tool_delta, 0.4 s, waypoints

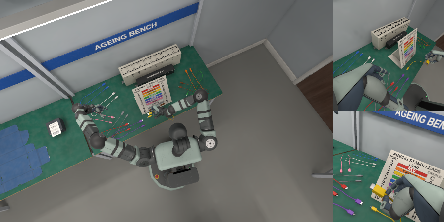R -80 1505 457, -45 87 -21, -38 3 93, 0, tips 14 30 90, 16 43 92, 5 38 53, -8 37 47. L -407 1347 402, 70 59 -39, 1 -56 -83, 61, tips 13 11 103, 13 -89 104, 5 -37 62, -8 -34 56. Base. Camera 2523, 2 95 30, 100 -2 0

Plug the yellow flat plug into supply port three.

R543500400506510504500t501505498i501495497m500500500r500500500 L500500500500500500499t500500500i501500500m500500500r500500500 B500500500
